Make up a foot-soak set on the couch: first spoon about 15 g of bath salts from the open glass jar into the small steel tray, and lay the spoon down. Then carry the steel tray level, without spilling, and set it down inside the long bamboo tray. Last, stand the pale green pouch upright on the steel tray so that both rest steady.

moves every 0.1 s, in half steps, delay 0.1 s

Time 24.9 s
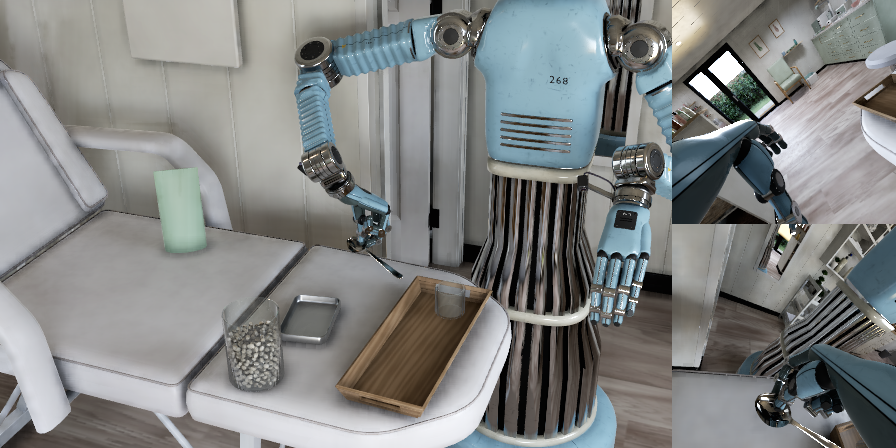C527 R505737686477597487584526547000t516578626i526591627m507591627r491563562l479562554e482650735 L605708572500600500539500592108t516477626i525345627m506345627r489344622l472344603e676695646

Rt501510497i498495498m499494497r500501497l500500498
R501496494
R507484468498498501500
R516472438494496502500
R520466423493496500500
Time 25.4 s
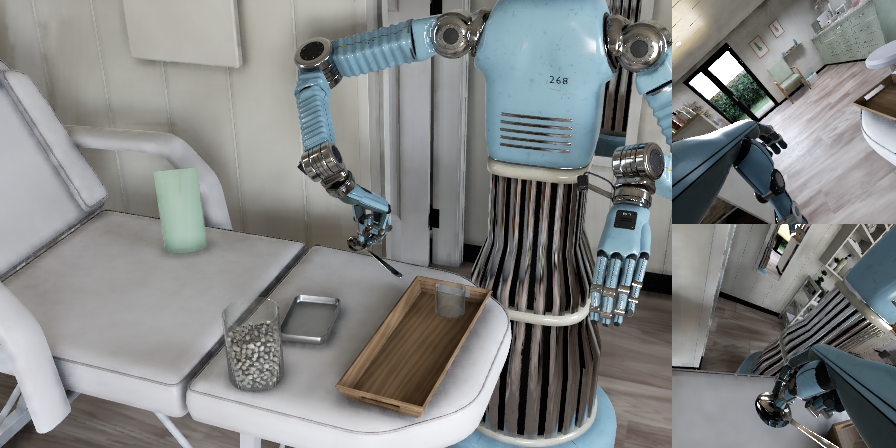C527 R505736684477596486584526548000t516578626i525591627m507591627r491564559l478562552e482651733 L605708573500600500539500592108t516477626i525345627m507345627r489344622l472344603e676695646

R521468420493496500500
R519472422491496501500r499501499l501501499
R521476420491496501500
R522478419490496500500
R522482419490496500500
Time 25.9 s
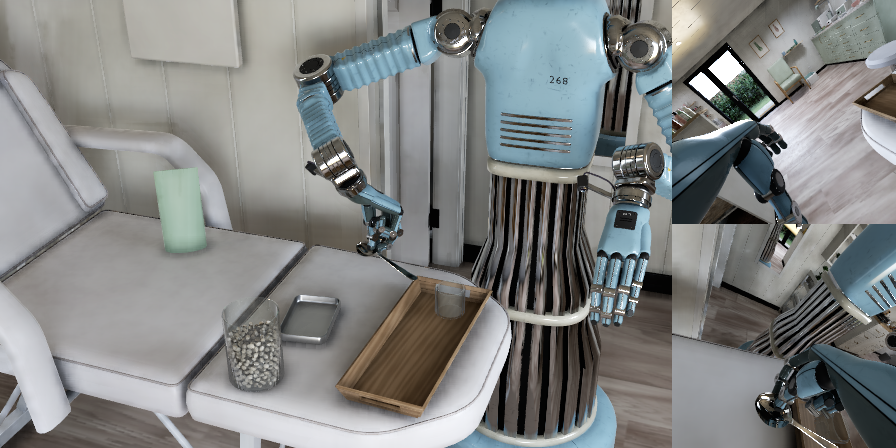C527 R510728662477595479582530549000t516578626i525591627m507591627r490565558l478563551e482657719 L605708572500600500539500592108t516477626i525345627m506345627r489344622l472344603e676695646

R519488419491496501500
R521492418491496501500
R521494418491496501500
R521498418490496500500
R522504419490496500500
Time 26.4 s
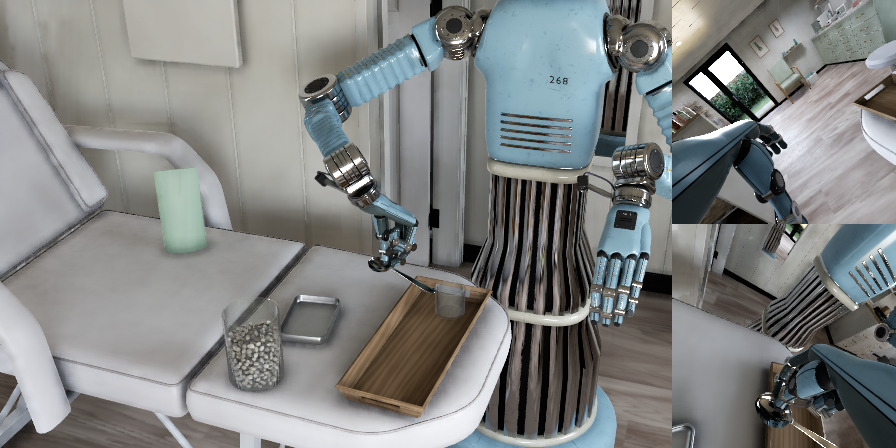C527 R516725639478593471580534550000t516578626i525591627m507591627r490565558l478563551e486662700 L605708572500600500539500592108t516477626i525345627m506345627r489344622l472344603e676695646

R522508419491496501500
R521510418491494501500
R521514418490494500500
R521520420488496501500
R519524422489496502500
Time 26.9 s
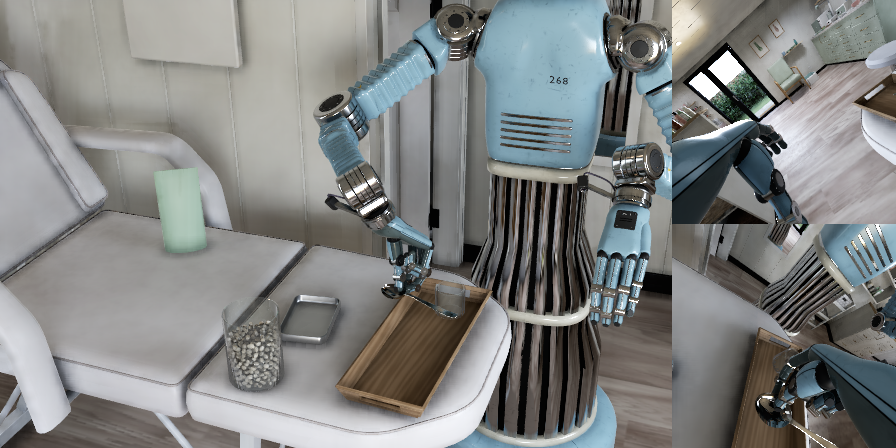C527 R522727616481591463577537551000t516578626i525591627m507591627r490565558l478563551e495665681 L605708572500600500538500592108t516477626i525345627m507345627r489344622l472344603e676695646

R519526422491496501500
R520530423490496500500
R517534433491496501500
R513536445491498501500
R507538468
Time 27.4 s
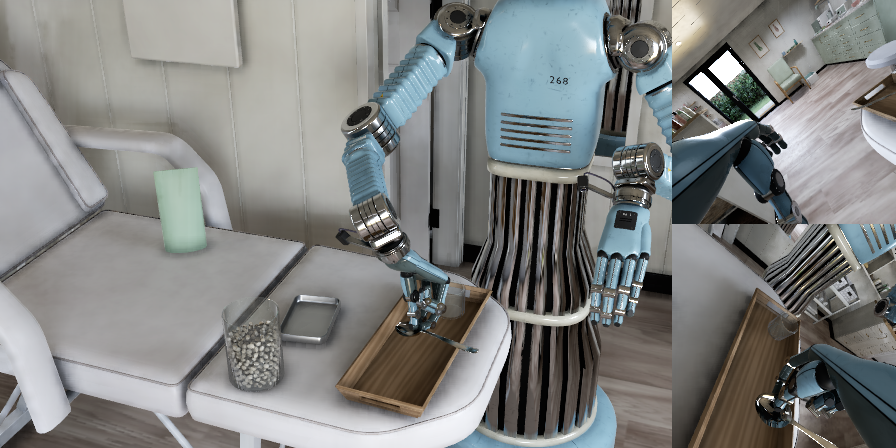C527 R527735594482588456575541551000t516578626i525591627m507591627r490565558l478563551e510665662 L605708572500600500538500592108t516477626i525345627m506345627r489344622l472344603e676695646

R502540489
R499534498
R498526501
R498520501
R500516500
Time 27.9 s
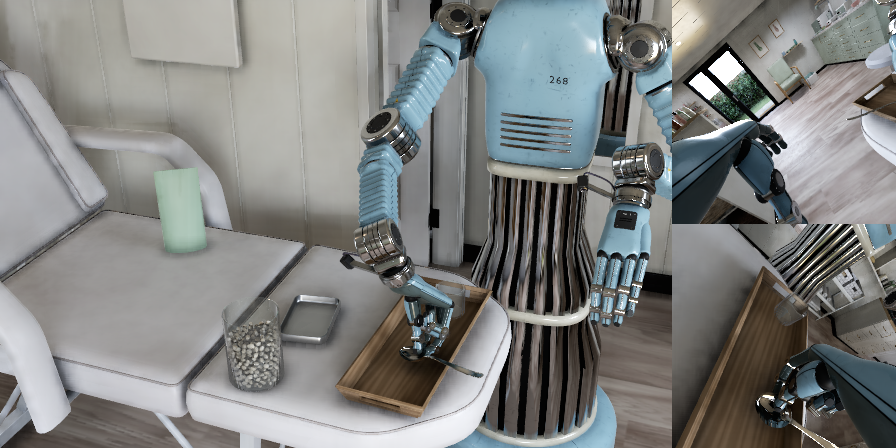C527 R528744590482587454575542550000t516578626i525591627m507591627r490565558l478563551e518666657 L605708572500600500539500592108t516477626i525345627m506345627r489344622l472344603e676695646

R500508500
hold
hold
hold
Rt500505499i500497499m500497499
R500500500t500501500i500499500m500499500l500500501
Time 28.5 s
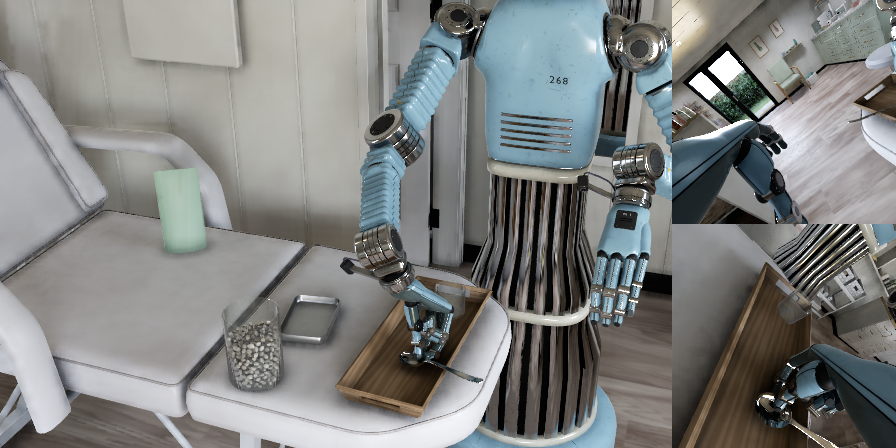C527 R528747590482587454575543550000t516578626i525591627m507591627r490565558l478563551e520667656 L605708572500600500539500592108t516477626i525345627m507345627r489344622l472344603e676695646

Rt500498499i500502500m500502500l500500501
Rt500497499i500504500m500504500l501500500
Rt500490500i500515500m500512499r500500502l501500502
Rt500487501i500517500m500517499r500498508l502497505
Rt500491501m500513500r500499505l501499504
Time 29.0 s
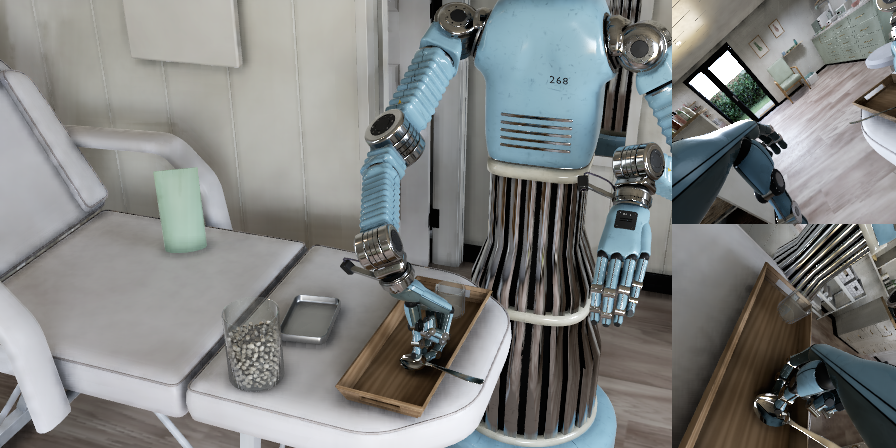C527 R528747590482587454575543550008t516573626i526597627m507597627r490565558l478563552e520667656 L605708572500600500539500592108t516477626i525345627m506345627r489344622l472344603e676695646

Rt500499500i500505500r500497506l502497505
Rt500504500r500498505l501499504
R501500502i500502500r500498505l501499504
Rt500499498i500503500r500500503
R502500503t501501498r500501502l501501502
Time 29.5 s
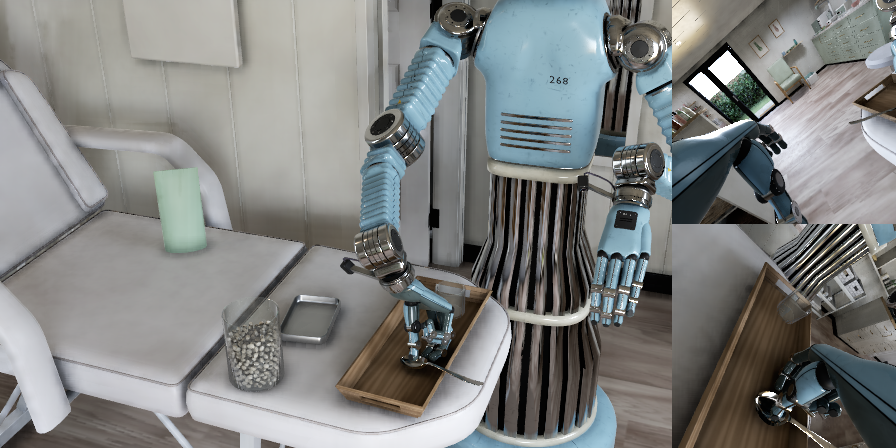C527 R528747590482587454575543550025t516568628i525608627m507610627r491562568l479559560e520667656 L605708572500600500539500592108t516477626i525345627m506345627r489344622l472344603e676695646

R505500504r500501502
R505500504i501502501r500501502l501501501
R505496504
R505492504
R504484502
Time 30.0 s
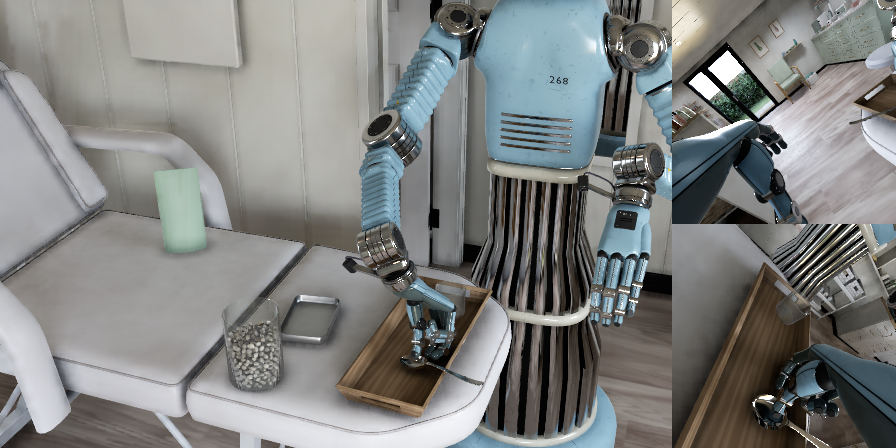C527 R529746591482587454575543550025t517569626i526610628m507610627r491563571l479560562e518668658 L605708572500600500539500592108t516477626i525345627m506345627r489344622l472344603e676695646

R503476501i500499500
R501468502
R498460501500498500500e476484507
R505452497497498502500t499502502i499496499m500497500e475480505
R515444490495502506500i499499500m500499500
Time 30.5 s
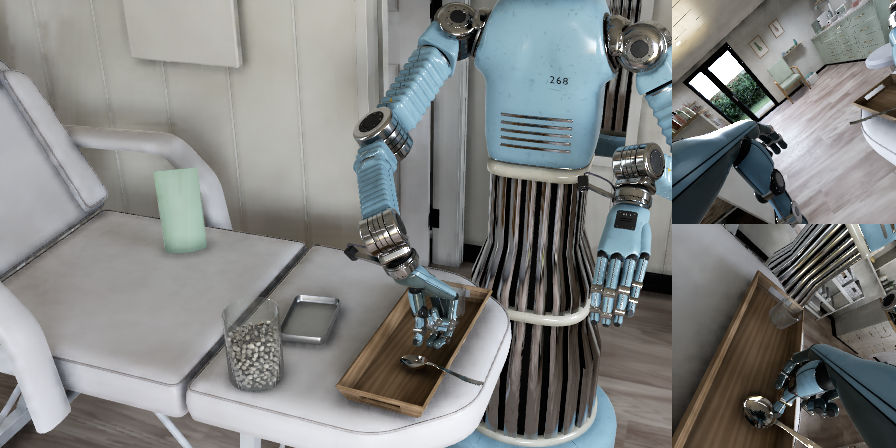C527 R530739591482587453575543551024t517569626i526610628m507610627r491563571l479561563e513666660 L605708572500600500539500592108t516477626i525345627m507345627r489344622l472344603e676695646

R529442478487504513500t500502499i499496499m500497499r500500499l501500499
R541448467480504521500t500499501i500498500m500498500r500500501l501500500
R551462461478506525500t500501500i501500500m500499500r500500501
R554482458478506527500t500504500i500499500m500498500r500500498l500500498
R554504458476506526500t500500499i500500501m500500501r499500500l501500500
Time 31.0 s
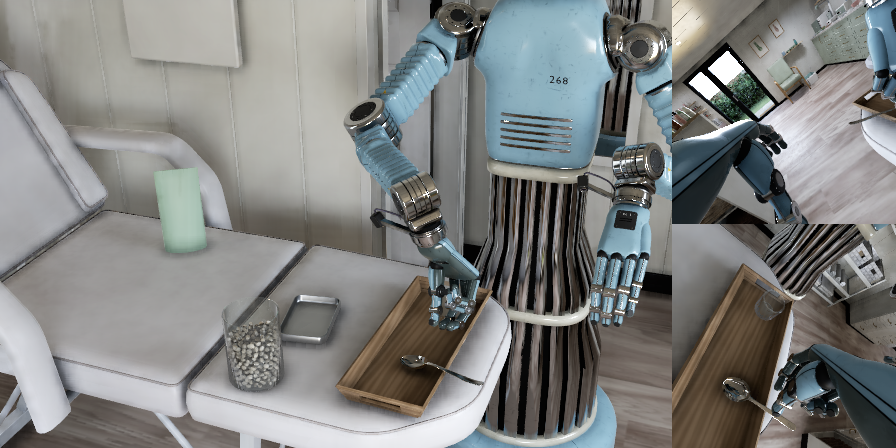C527 R537725584467576443568560541018t516572628i525606627m507606627r491563572l480560562e510662660 L605708572500600500539500592108t516477626i525345627m506345627r489344622l472344603e676695646

R552528459476506526500t500501500i500498500m500498500r500500499l501500500
R552552459475504527500t500495500i501500500m500501500r500500501l501500501
R551572461475504527500t500498499i500501500
R538564471482504520500i500501500m500501500
R519532489491500508500
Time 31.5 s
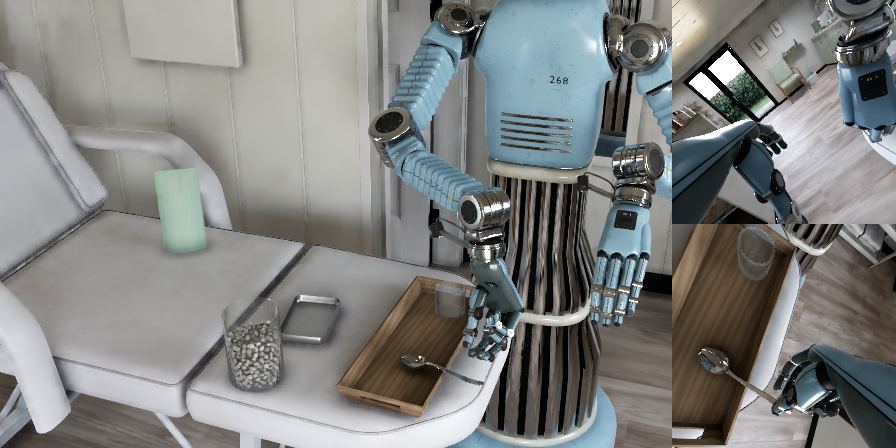C527 R550734571447550432551583522018t516571627i526606627m507606627r491563571l480560562e523666654 L605708572500600500539500592108t516477626i525345627m506345627r489344622l472344603e676695646

hold
R497502502
hold
hold
hold
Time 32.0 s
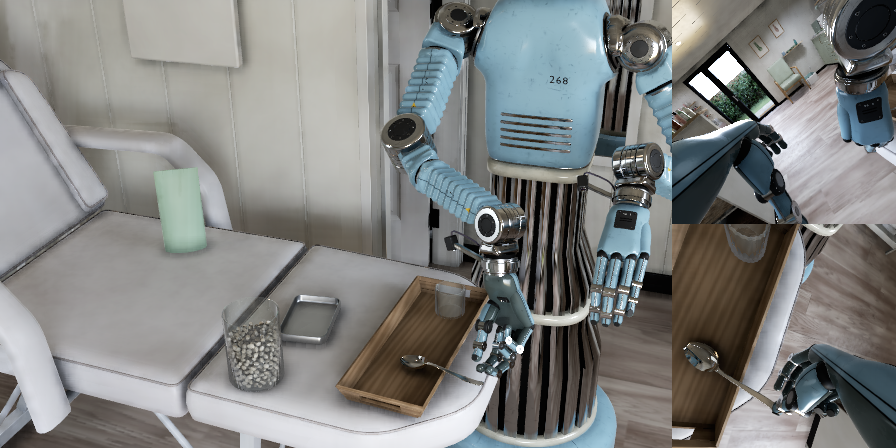C527 R553738570445546430548586519018t516571626i526606627m507606627r491563571l480560562e527668653 L605708572500600500539500592108t516477626i525345627m506345627r489344622l472344603e676695646

R492510496
R483520490
R484520487
R485514486
R488510486
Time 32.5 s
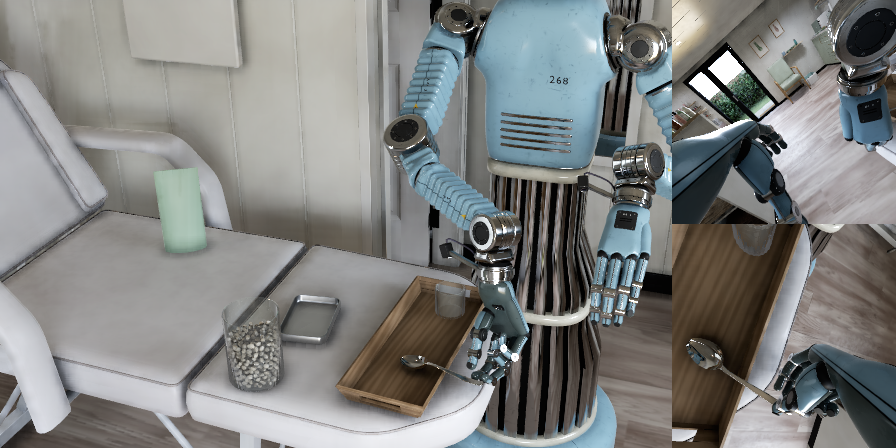C527 R550741568445546430548586519018t516571626i526606627m507606627r491563571l480560562e528668653 L605708572500600500539500592108t516477626i525345627m506345627r489344622l472344603e676695646

R488508486
R490506490
R494504492
hold
hold
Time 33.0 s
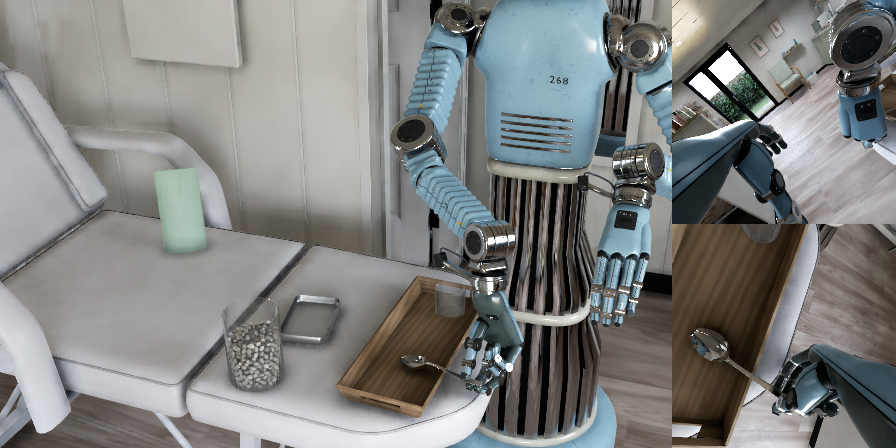C527 R547743564445546430548586519018t516571626i526606627m507606627r491563571l480560562e531668652 L605708572500600500539500592108t516477626i525345627m507345627r489344622l472344603e676695646

hold
R498500501t500507500i500495500m500495500
hold
Rt500506500i500495500m500495500
Rt500499500i500495500m500495500
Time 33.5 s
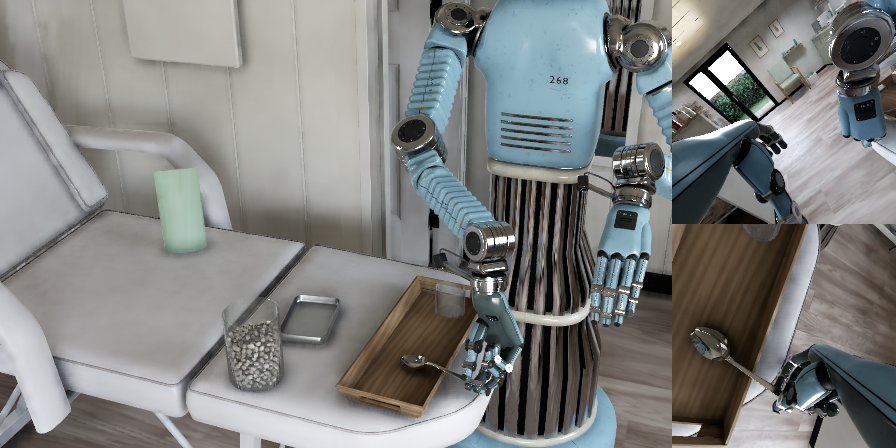C527 R547743564445546430548586519010t516576627i526603628m507603627r491563571l480560562e532668651 L605708572500600500539500592108t516477626i525345627m506345627r489344622l472344603e676695646

Ri500495500m500495500
Ri500495500m500495500
Rt501500500i500495500m500495500
Rt500505499
hold
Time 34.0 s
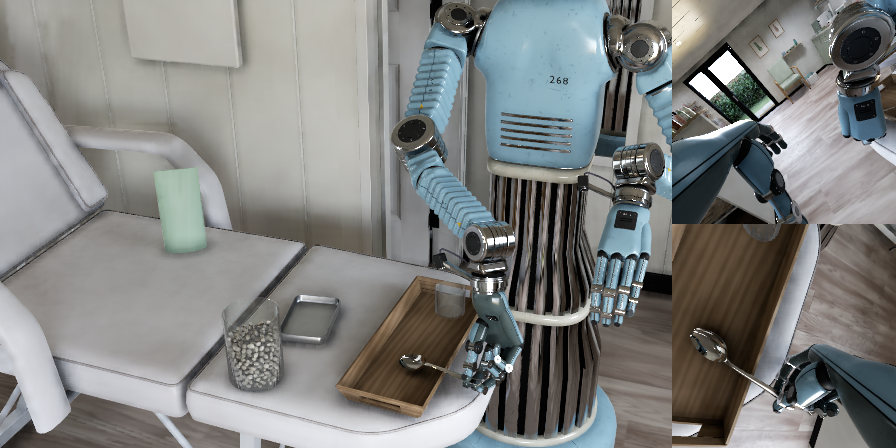C527 R547743564445546430548586519003t516575627i526595627m507595627r491563571l480560562e531668651 L605708572500600500539500592108t516477626i525345627m507345627r489344622l472344603e676695646

Rt500502500
Rt501504499i499496499m499496499r500500498l500500499
Rt501510496i498493497m499492497r500500496l501500497
Rt501514494i497491497m499490496l501500496
Rr500500496l501500496
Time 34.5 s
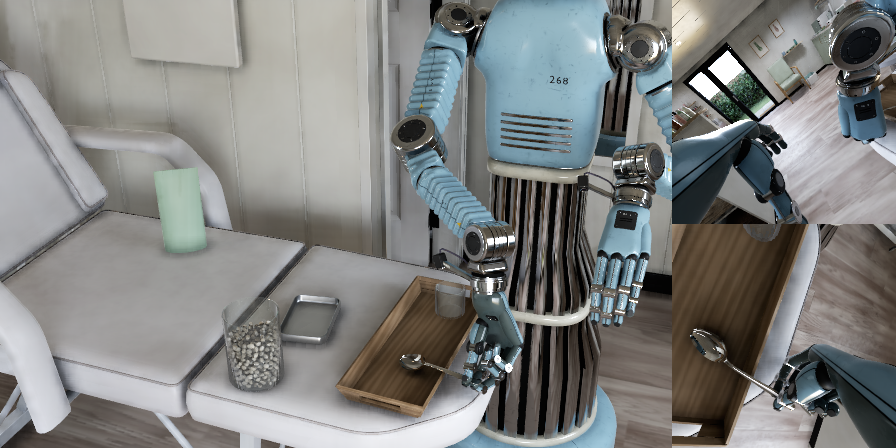C527 R547743564445546430548586519000t516579626i526592627m507593627r491563570l479561561e531668651 L605708572500600500539500592108t516477626i525345627m507345627r489344622l472344603e676695646

Rr499500496l501500497
Rr499500496l501500497
Rt502513494r499500496l500500497
Rr500500496l500500497
hold
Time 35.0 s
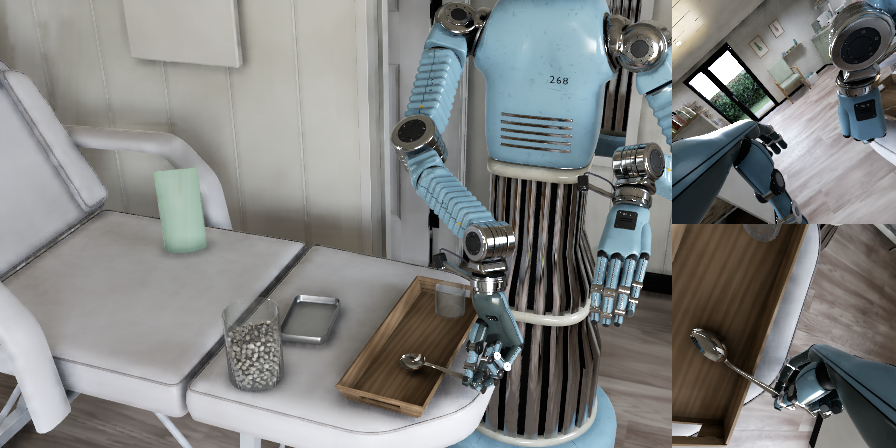C527 R547743564445546430548586519000t516579626i525591627m507592627r491562564l479561555e532668651 L605708572500600500539500592108t516477626i525345627m507345627r489344622l472344603e676695646

Rr500501497l500501497
hold
hold
R500488500r499502498l500501499
R500476500
R500462500
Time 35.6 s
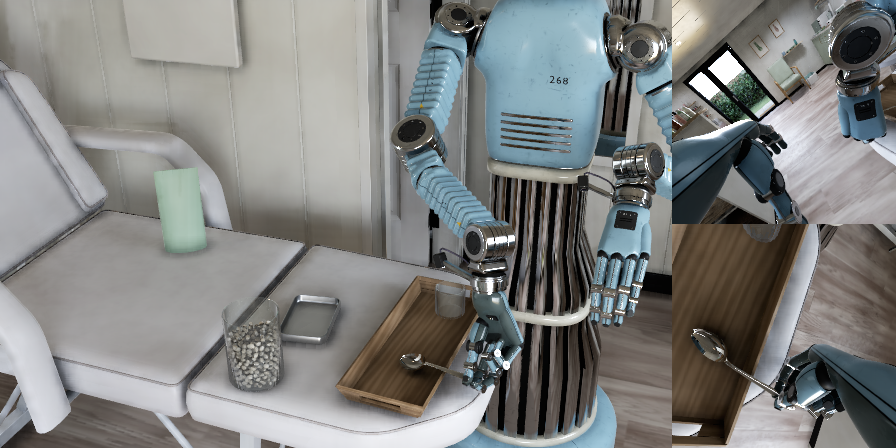C527 R547742564445546430548586519000t516579626i525591627m507592626r491563559l478562552e531668651 L605708572500600500539500592108t516477626i525345627m507345627r489344622l472344603e676695646

R500454500
R500444500
R500444500
R500462500
R500488500500500500500
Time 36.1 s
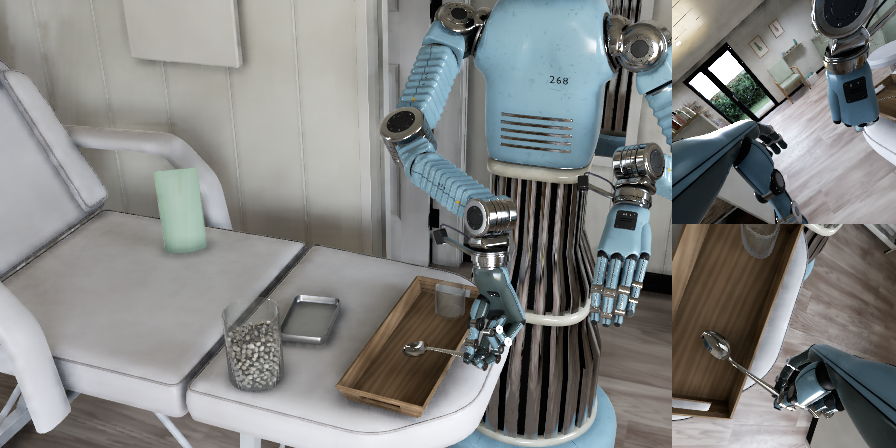C527 R547730564445546430548586519000t516579626i525592627m507591626r490564558l478563551e526663651 L605708572500600500539500592108t516477626i525345627m507345627r489344622l472344603e676695646

hold
hold
R481462504495502496500
R458424507491502494500
R446408506490502492500
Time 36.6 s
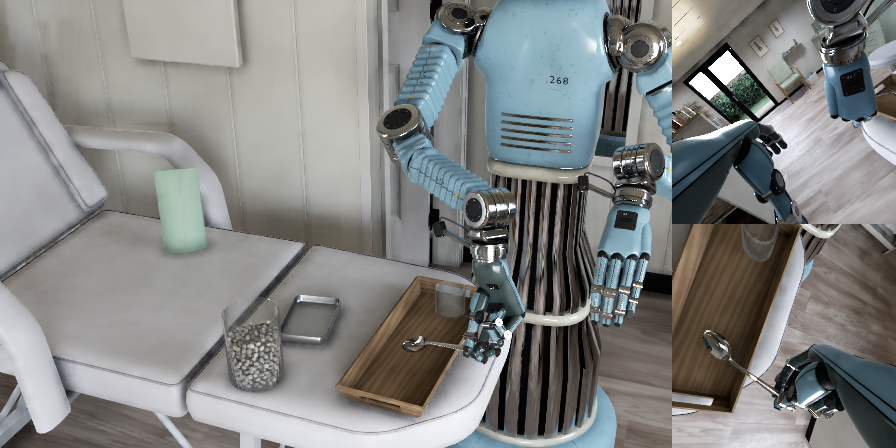C527 R546725564446545429549586517000t516579626i525592627m507591626r490564558l478563551e523662652 L605709572500600500539500592108t516477626i525345627m506345627r489344622l472344603e676695646

R445412504490502492500
R445414504490502492500
R441414506487502492500
R437416507485504493500
R434422506485504493500
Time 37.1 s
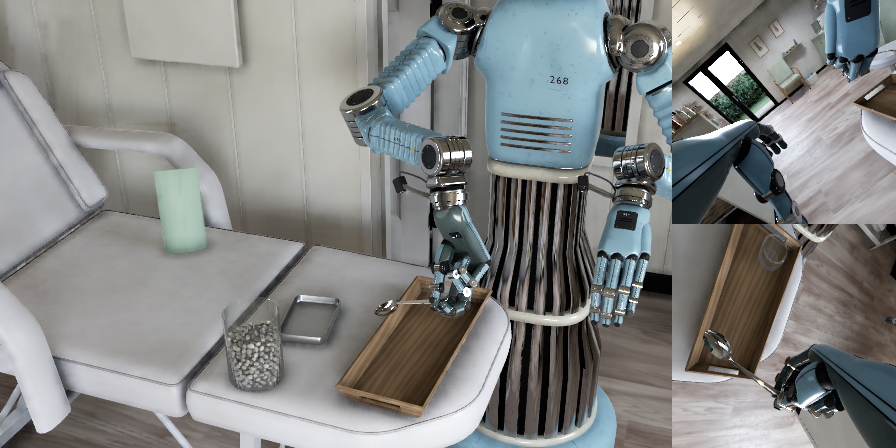C527 R531701566448542426556583507000t516579626i525592627m507591626r490564558l478563551e506654660 L605708572500600500539500592108t516477626i525345627m507345627r489344622l472344603e676695646

R431426506485504493500
R425432508484504491500
R419440509483502492500
R414448508478504493500
R409462509478504493500
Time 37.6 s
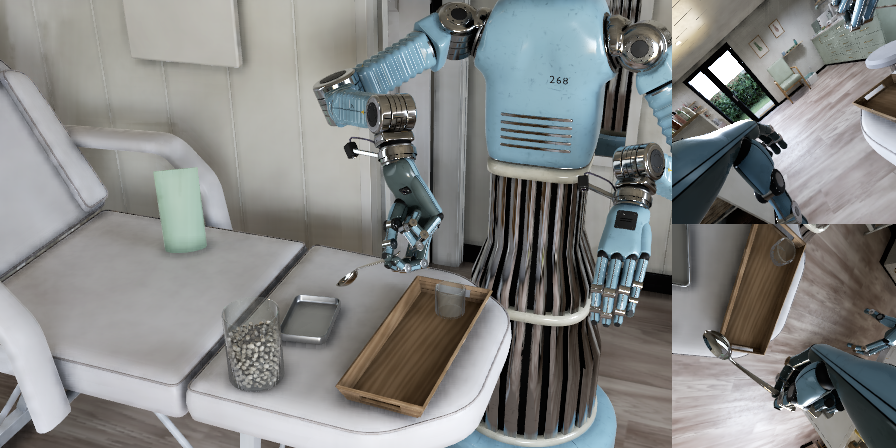C527 R511681568448534422562578493000t516579626i525592627m507591626r490564558l478563551e493648672 L605708572500600500539500592108t516477626i525345627m506345627r489344622l472344603e676695646

R405476510477504494500
R402496509475504495500
R400516510475506495500
R405534510474506498500
R416542509477504499500
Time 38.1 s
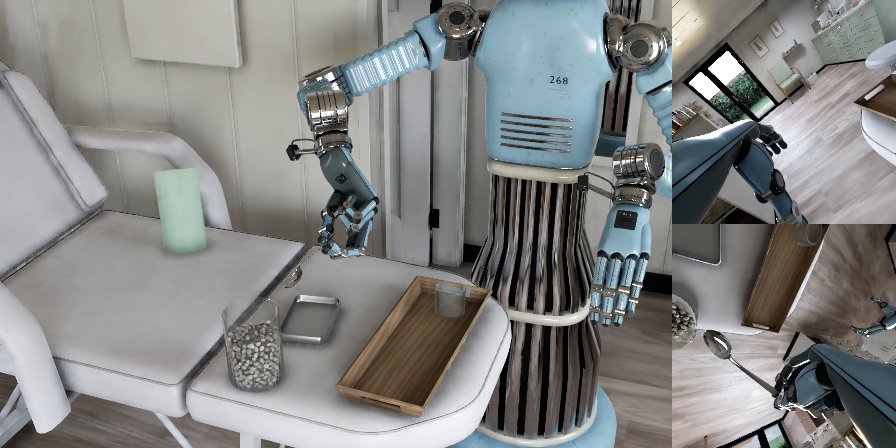C527 R485677570447519418566570474000t516579626i525592627m507591626r490564558l478563551e486651687 L605708572500600500539500592108t516477626i525345627m506345627r489344622l472344603e676695646

R448528506486504500500
R482510502
Re497494502
hold
hold
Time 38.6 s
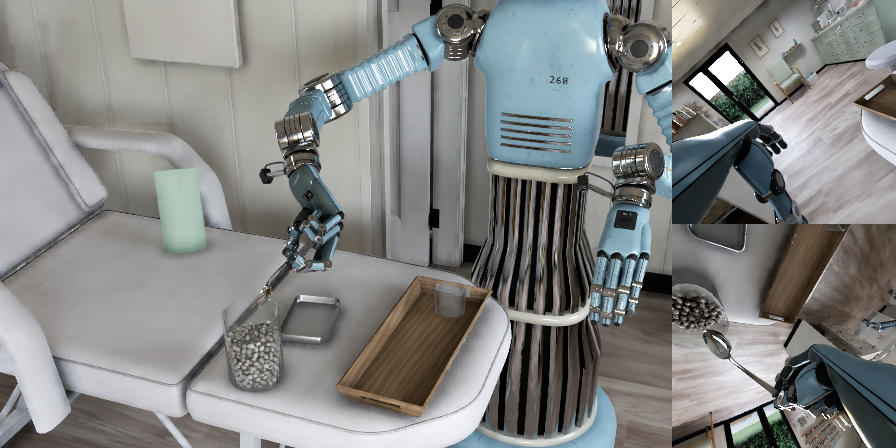C527 R473682571445510417565567464000t516579626i525592627m507591626r490564558l478563551e486656693 L605708572500600500539500592108t516477626i525345627m506345627r489344622l472344603e676695646

Ri498492496m499494498
hold
R503498501
hold
R503500501
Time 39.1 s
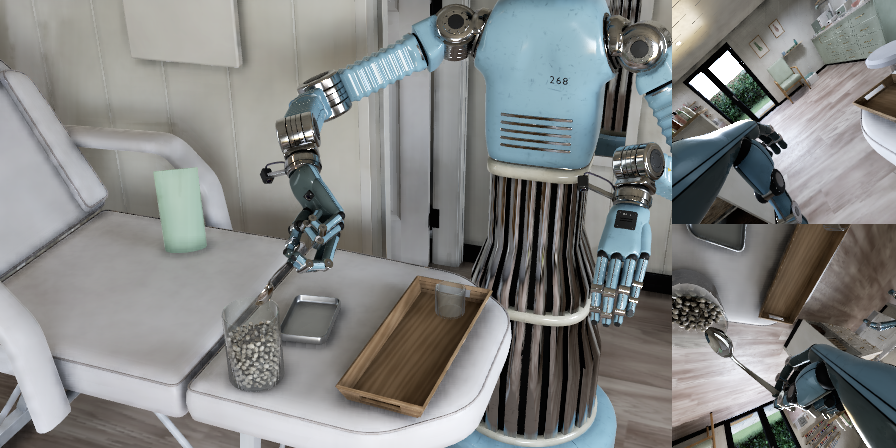C527 R474682571444510417565567464000t516579626i525592627m507591626r490564558l478563551e486656693 L605708572500600500539500592108t516477626i525345627m506345627r489344622l472344603e676695646

hold
hold
hold
R494516502496494501500
R489534502491492501500
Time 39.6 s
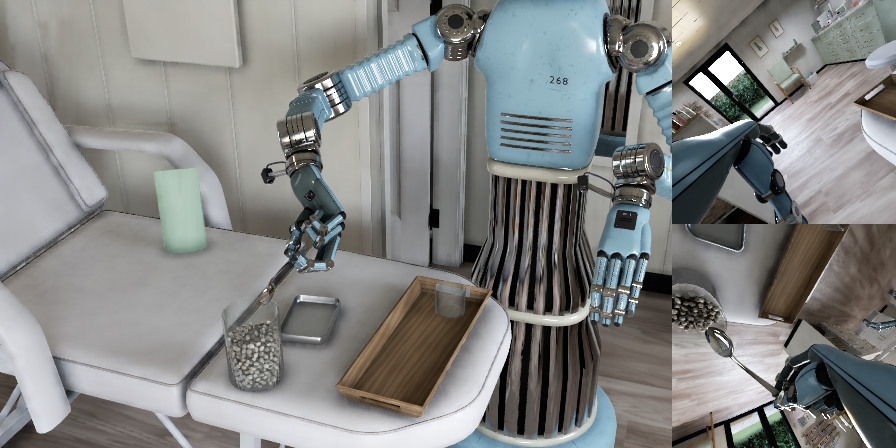C527 R474682571445510417566567465000t516579626i525592627m507591626r490564558l478563551e486656693 L605708572500600500539500592108t516477626i525345627m507345627r489344622l472344603e676695646

R489546505492494498500
R492550506495498496500
R493550507
R493544507
R493540507
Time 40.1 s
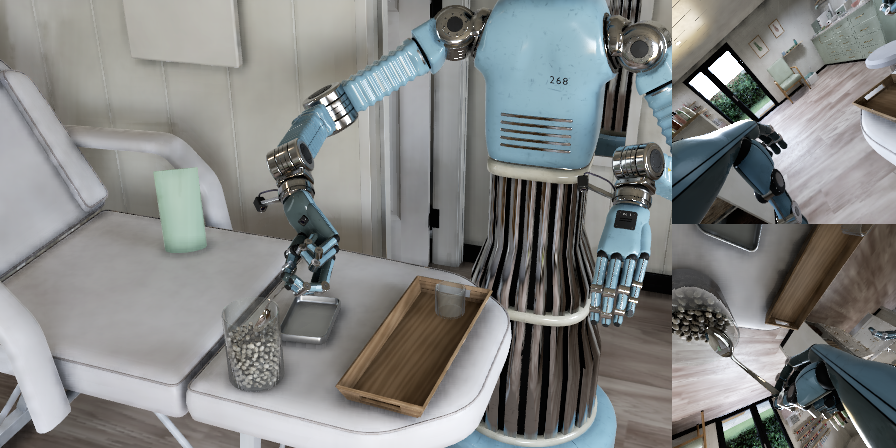C527 R471695572448507415568564464000t516579626i525592627m507591626r490564558l478563551e488663694 L605708572500600500539500592108t516477626i525345627m506345627r489344622l472344603e676695646

R492534506
R495534506501500502500
R493534507502500503500
R493534507503500505500
R492532506503502505500
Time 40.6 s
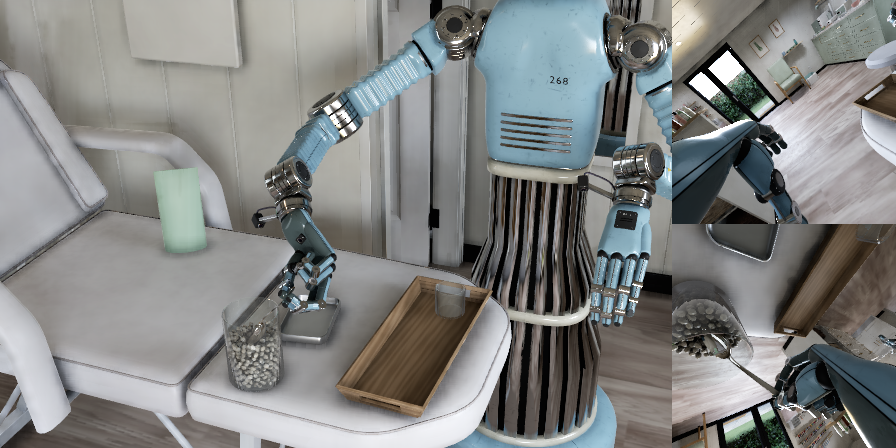C527 R469705574448506415567565464000t516579626i525592626m507592626r490564558l478563551e490668695 L605708572500600500539500592108t516477626i525345627m507345627r489344622l472344603e676695646

R490528507507502507500
R493522507511500512500
R495516506514500517500
R498512501516500520500
R508508494517500522500
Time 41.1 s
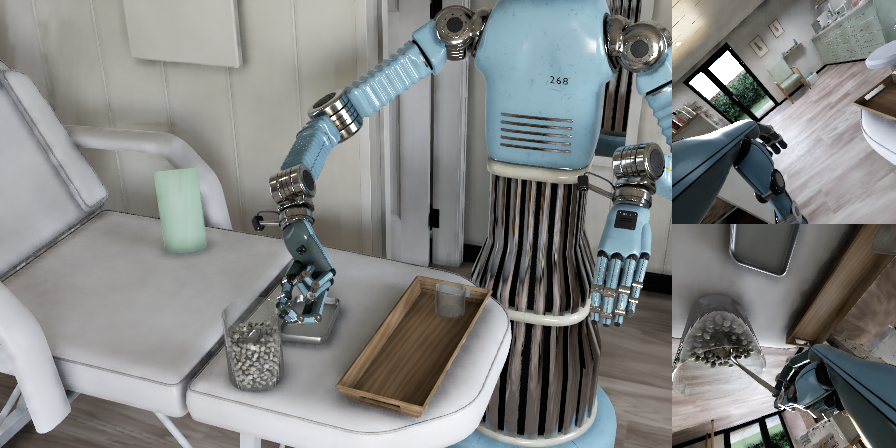C527 R468711575447508416558576471000t516579626i525592626m507591626r490564558l478563551e491668693 L605708572500600500539500592108t516477626i525345627m506345627r489344622l472344603e676695646

R515504490517500522500
R516502489517500522500
R520504486517500522500
R522504483517500522500t500512495
R523504484517500522500
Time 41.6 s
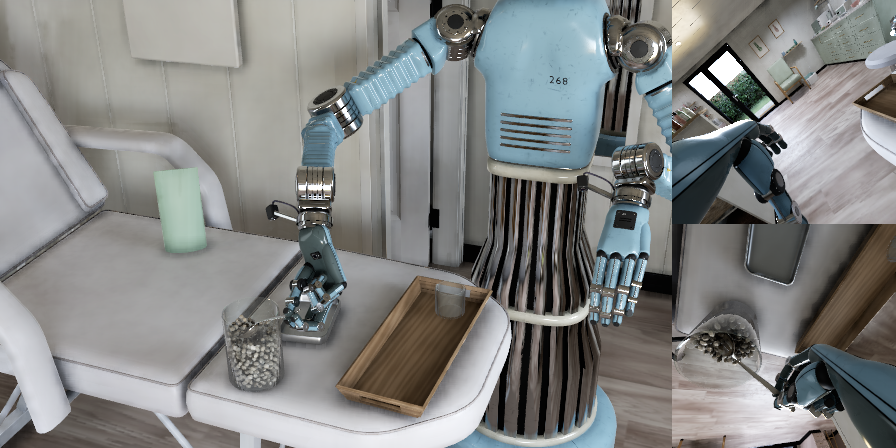C527 R471713573445510417541590484000t516579626i525592626m507591626r490564558l478563551e491663687 L604708572500600500539500592108t516477626i525345627m506345627r489344622l472344603e676695646

R521504485516500520500
R521506485516500520500
R517508486516500523500
R515510490516500523500
R512512492517500522500
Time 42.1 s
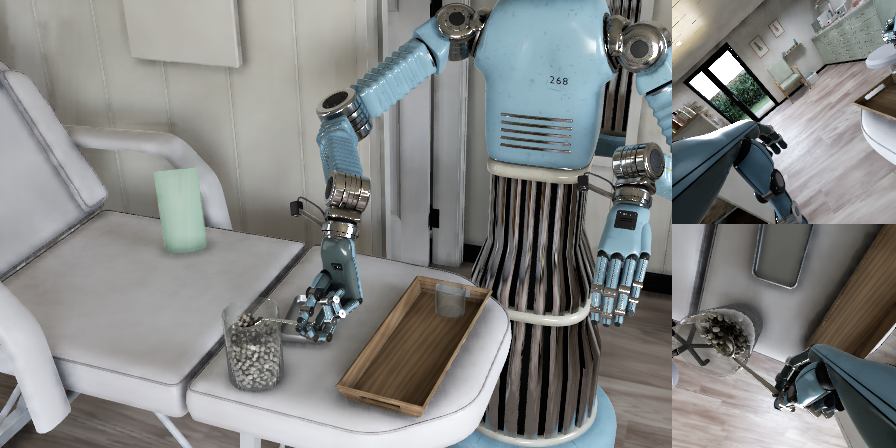C527 R476715568443512419521598499000t516579626i525592626m507591626r490564558l478563551e496661677 L605708572500600500538500592108t516477626i525345627m506345627r489344622l472344603e676695646

R508514494517500522500
R508514497517500522500
R506512498517502522500
R503508498517500522500
R502508499517500522500
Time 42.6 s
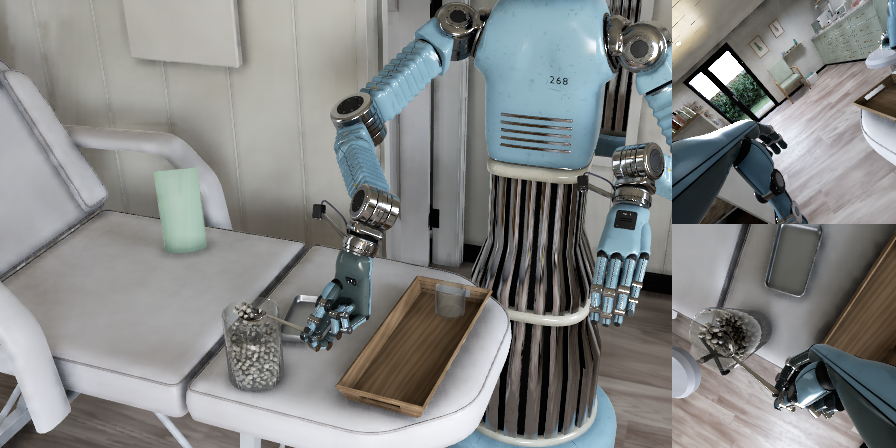C527 R478719567440513421500599515000t516579626i525592626m507591626r490564558l478563551e503661667 L605708572500600500539500592108t516477626i525345627m507345627r489344622l472344603e676695646

R499508503516500523500
R499506503515500521500
R501502502511502512500
hold
hold
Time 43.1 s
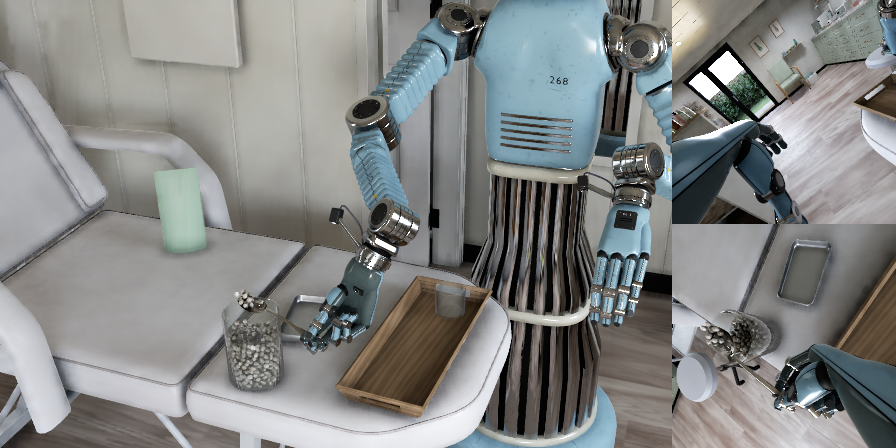C527 R478720567438513422485595528000t516579626i525592626m507591626r490564558l478563551e510660660 L605708572500600500539500592108t516477626i525345627m506345627r489344622l472344603e676695646

hold
hold
hold
R498500501
hold
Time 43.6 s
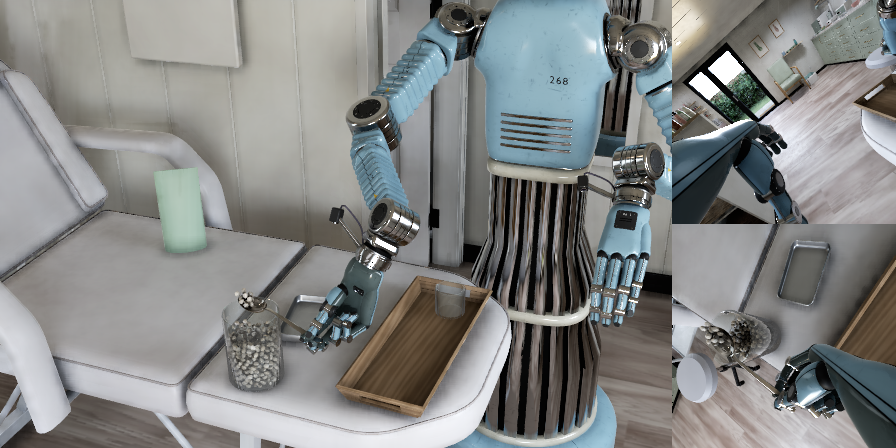C527 R478720567438513423485595528000t516579626i525592626m507591626r490564558l478563551e510660660 L605708572500600500539500592108t516477626i525345627m506345627r489344622l472344603e676695646

R498498501
hold
hold
R501492502
R501484504499502503500
R502478518498512501500
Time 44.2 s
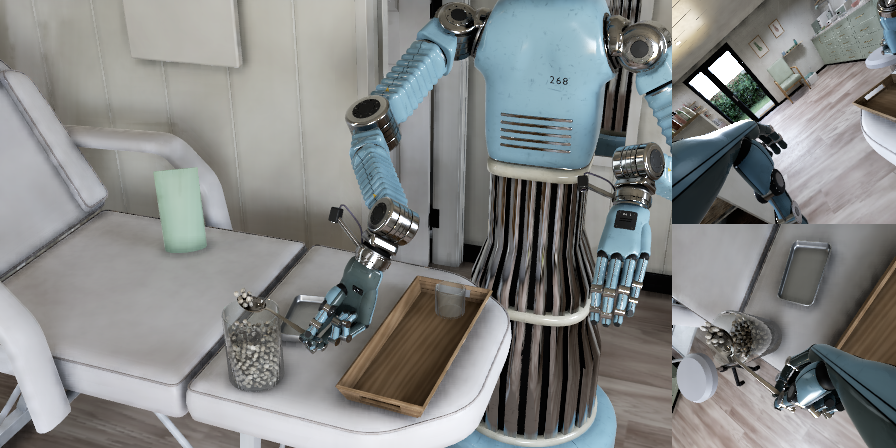C527 R478720567438513423485595528000t516579626i525592626m507591626r490564558l478563551e510660660 L605708572500600500539500592108t516477626i525345627m506345627r489344622l472344603e676695646

R505478533500522500500
R507482539500526500500
R508486540500528500500
R507494542501530502500
R507502542501530502500
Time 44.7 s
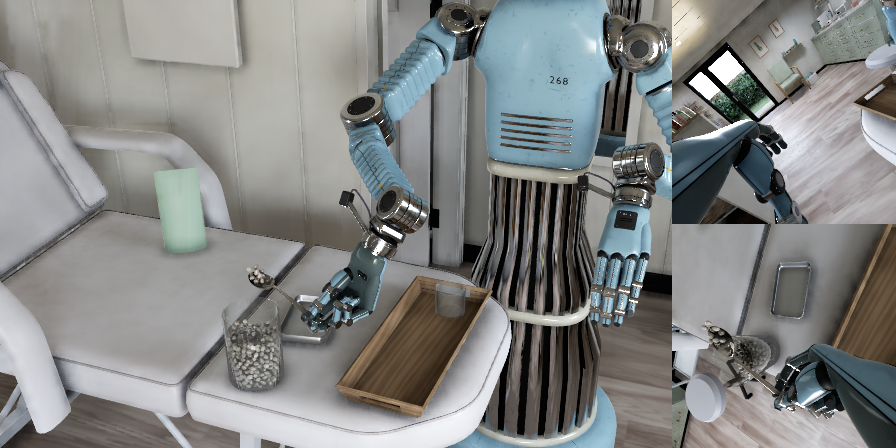C527 R479715576425512435490595530000t516579626i525592627m507591626r490564558l478563551e507659661 L605708572500600500539500592108t516477626i525345627m507345627r489344622l472344603e676695646

R508510540500530500500
R506516540500530500500
R504524541501530502500
R506530540501528502500
R506536540500528500500i499492498
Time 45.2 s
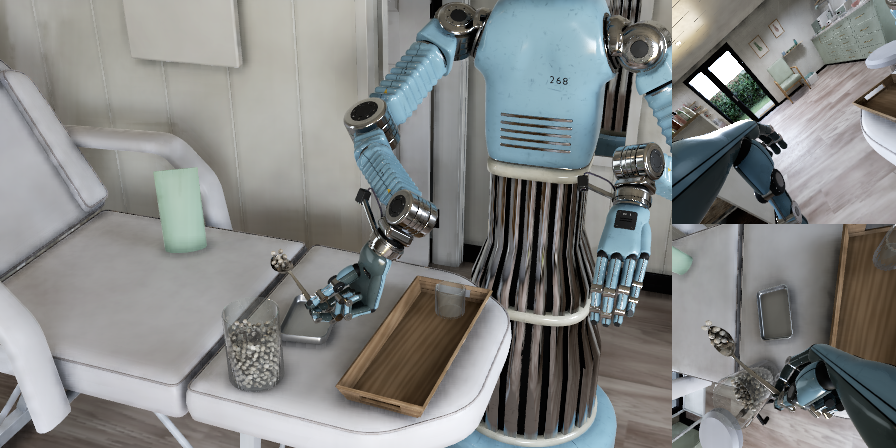C527 R479718588410512458498595531000t516579626i525592627m507591626r490564558l478563551e510662661 L605708572500600500539500592108t516477626i525345627m506345627r489344622l472344603e676695646

R506542540500528500500
R504544538497526499500
R505542528493522500500
R501530516485512496500
R502516506477504494500
